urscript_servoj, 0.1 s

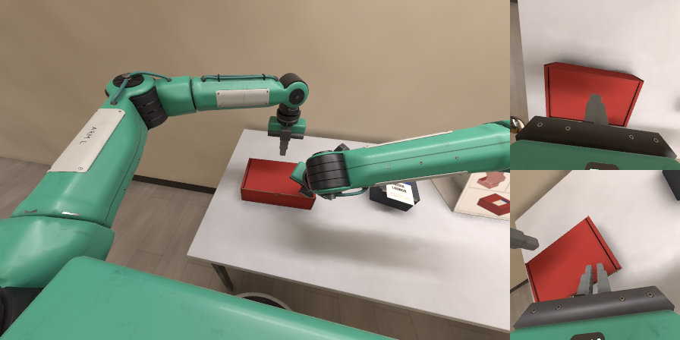R joints 107 29 -109 130 -120 79 -51, 505 -71 120, 56 2 -83, -30 -93 -23, 9. L joints 100 18 -95 87 99 -88 70, 611 15 153, -1 0 -100, 3 -100 0, 0. Torso joints 508. Base. Camera 135 14 540, 68 15 -72, 21 -98 0
servoj([1.8691, 0.5005, -1.9099, 2.2758, -2.0984, 1.3721, -0.8872]) # right
rq_move(234) # right
servoj([1.7383, 0.3140, -1.6587, 1.5124, 1.7356, -1.5396, 1.2151]) # left
rq_move(255) # left
set_torso([0.508])
set_base([0.000, 0.000, 0.0000])

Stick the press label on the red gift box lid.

servoj([1.8491, 0.6337, -1.9226, 2.2708, -2.1819, 1.3435, -0.7788]) # right
rq_move(225) # right
servoj([1.7374, 0.3128, -1.6602, 1.5115, 1.7330, -1.5384, 1.2173]) # left
set_torso([0.509])
set_base([0.000, 0.000, -0.0002])
